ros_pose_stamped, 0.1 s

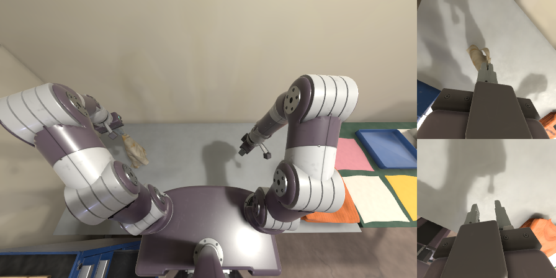R 355 -188 1030, 11 11 -99, 69 -72 0, 38. L 409 431 1125, 23 7 -97, 46 -89 4, 2. Base. Head 0 57. Camera 12 1 1678, 54 0 -84, 0 -100 0
right_pose: {position: {x: 0.3554, y: -0.1876, z: 1.0296}, orientation: {x: -0.926, y: -0.370, z: -0.071, w: 0.029}}
right_gripper: {position: 0.0378}
left_pose: {position: {x: 0.4091, y: 0.4311, z: 1.1248}, orientation: {x: -0.964, y: -0.237, z: -0.120, w: 0.007}}
left_gripper: {position: 0.0024}
base: {forward: 0.0000, left: 0.0000, turn_left: 0.000}
head: {pan: 0.000, tilt: 1.000}

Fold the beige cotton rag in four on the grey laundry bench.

right_pose: {position: {x: 0.3592, y: -0.1837, z: 1.0299}, orientation: {x: -0.913, y: -0.398, z: -0.082, w: 0.040}}
left_pose: {position: {x: 0.4099, y: 0.4026, z: 1.1458}, orientation: {x: -0.950, y: -0.285, z: -0.127, w: -0.007}}
left_gripper: {position: 0.0044}
